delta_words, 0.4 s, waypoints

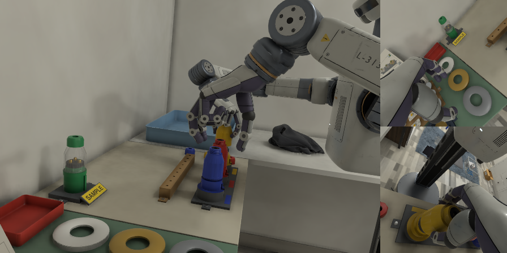R 143 245 1077, 0 100 -1, 88 0 -48, 50, tips 15 14 124, 24 78 125, 6 79 125, -10 43 56, -22 42 51. L 68 139 549, 0 100 0, 89 0 -45, 60, tips 15 -10 124, 24 -84 125, 6 -84 125, -10 -40 66, -22 -39 59. Camera 1171, 2 21 98, 100 -9 0

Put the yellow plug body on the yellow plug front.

R right 1 down 10 tipaway 0 close 14t503532492i497482497m500484496r500499501l500500500 L right 0t500499500i500500500m500501500r500500500l500500500
